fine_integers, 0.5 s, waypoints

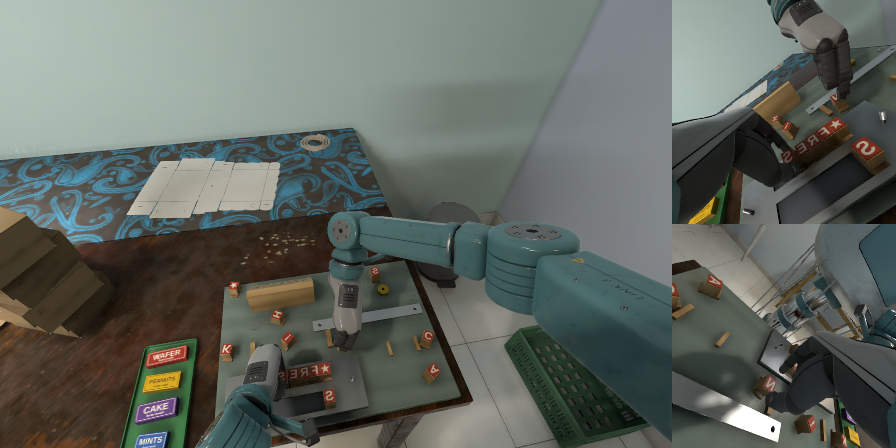R 406 -78 811, 3 14 -99, -98 20 0, 20, tips 15 22 124, 16 71 125, 6 44 74. L 349 50 802, 14 -14 -98, -99 0 -14, 9, tips 15 -30 124, 16 -62 125, 6 -45 63. Base. Camera 129 -15 1420, 69 -12 -72, -18 -98 0
40570,-7818,81087,-19093,23504,1390,2019,1488,2217,12425,1563,7113,12528,649,4360,7407,34881,5013,80161,-22022,22174,-3063,868,1531,-2959,12404,1604,-6184,12501,648,-4470,6340,0,0,0

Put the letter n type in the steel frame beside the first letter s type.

40569,-7813,81092,-19090,23506,1388,1974,1473,2229,12424,1560,7103,12525,648,4366,7424,34783,4823,79857,-22728,22692,-1959,0,1613,-3846,12196,1721,-5304,12231,647,-4472,6330,-19,1,1
